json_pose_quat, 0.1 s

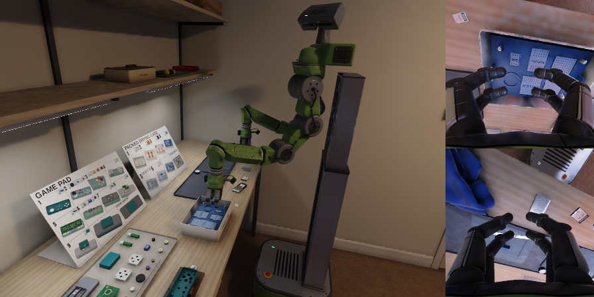R 402 -191 115, 0 0 -100, -40 91 0, 21, tips 18 -18 147, 18 18 147, -18 18 147, -18 -18 147. L 402 422 77, 2 1 -100, -15 99 1, 41, tips 18 29 130, 18 -28 130, -18 -28 131, -18 28 131. Base. Camera 82 1399 730, 27 -90 -35, -95 -30 3
{"right": {"position": [0.402, -0.191, 0.115], "rotation": [0.001, 0.206, -0.978, 0.002], "gripper": 0.021, "thumb": [0.018, -0.018, 0.147], "index": [0.018, 0.018, 0.147], "middle": [-0.018, 0.018, 0.147], "ring": [-0.018, -0.018, 0.147]}, "left": {"position": [0.402, 0.422, 0.077], "rotation": [0.009, -0.074, 0.997, 0.007], "gripper": 0.041, "thumb": [0.018, 0.029, 0.130], "index": [0.018, -0.028, 0.130], "middle": [-0.018, -0.028, 0.131], "ring": [-0.018, 0.028, 0.131]}, "base": [0.000, 0.000, 0.000]}

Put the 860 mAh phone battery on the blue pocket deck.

{"right": {"position": [0.403, -0.191, 0.114], "rotation": [0.001, 0.206, -0.978, 0.001], "index": [0.018, 0.019, 0.147], "middle": [-0.018, 0.019, 0.147], "ring": [-0.018, -0.018, 0.146]}, "left": {"position": [0.427, 0.367, 0.076], "rotation": [0.007, -0.191, 0.982, 0.002], "thumb": [0.018, 0.028, 0.130]}}
